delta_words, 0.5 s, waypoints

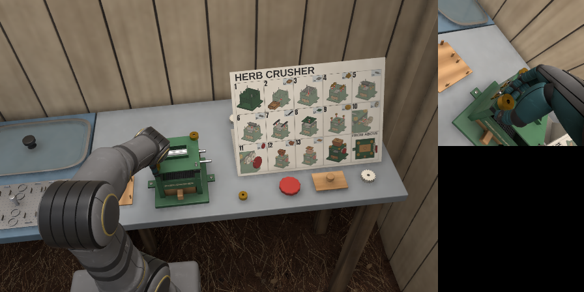R -206 814 660, 0 100 -1, -20 1 98, 31, tips 13 18 105, 17 61 106, 3 61 105. Base. Camera 956, -4 75 66, 100 5 0

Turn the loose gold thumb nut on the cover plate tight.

R right 2 away 1 ccw 71 open 1t500500500i500500500m500500500
